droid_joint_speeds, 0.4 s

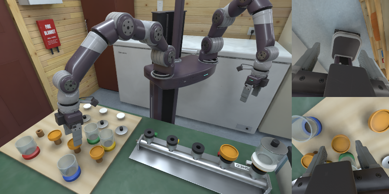R joints 75 40 22 66 0 42 0, 195 -706 94, 4 -17 -98, -97 -25 0, 71. L joints -9 16 24 110 0 30 9, 392 133 95, 0 0 -100, 0 -100 0, 94. Torso joints 662. Base. Camera 696 -672 537, -72 42 -54, 51 86 -2

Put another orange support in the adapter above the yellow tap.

[0.00, 0.10, 0.02, -0.05, 0.00, -0.07, 0.00, 0.25, 0.00, 0.00, 0.00, 0.00, 0.00, 0.00, 0.00, 0.00, 0.000, 0.000, 0.000, 0.000]
